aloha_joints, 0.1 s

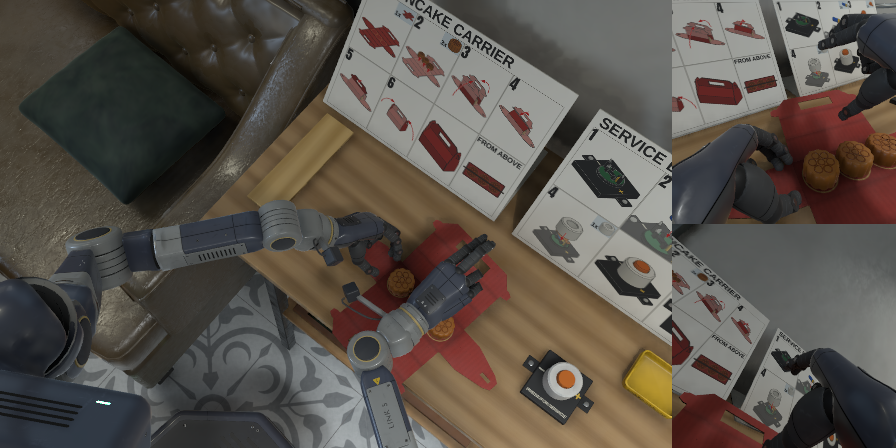R joints 25 51 -98 78 -47 -65 106, 647 -57 109, 82 -4 -57, 57 -3 82, 96, tips 15 -12 123, 23 105 125, 6 106 125, -10 40 66, -21 38 58. L joints 46 40 -79 82 45 -38 36, 574 61 20, 7 -56 -83, -99 4 -11, 32, tips 15 -23 125, 24 -70 125, 7 -71 125, -10 -40 66, -22 -40 60. Torso joints 563. Base. Camera 202 -188 1291, 26 26 -93, 73 -69 1
[0.795, 0.697, -1.384, 1.436, 0.787, -0.656, 0.622, 0.33, 0.015, -0.023, 0.125, 0.024, -0.070, 0.125, 0.007, -0.071, 0.125, -0.010, -0.040, 0.066, -0.022, -0.040, 0.060, 0.436, 0.883, -1.719, 1.368, -0.817, -1.141, 1.856, 1.00, 0.015, -0.012, 0.123, 0.023, 0.105, 0.125, 0.006, 0.106, 0.125, -0.010, 0.040, 0.066, -0.021, 0.038, 0.058, 0.563, 0.000, 0.000, 0.000]

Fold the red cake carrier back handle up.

[0.792, 0.686, -1.390, 1.421, 0.776, -0.641, 0.615, 0.37, 0.007, -0.020, 0.125, 0.024, -0.071, 0.125, 0.007, -0.071, 0.125, -0.010, -0.040, 0.066, -0.021, -0.040, 0.060, 0.436, 0.889, -1.701, 1.378, -0.774, -1.118, 1.836, 0.83, 0.015, 0.004, 0.124, 0.023, 0.093, 0.125, 0.006, 0.094, 0.125, -0.010, 0.040, 0.066, -0.021, 0.039, 0.059, 0.562, 0.000, 0.000, 0.000]
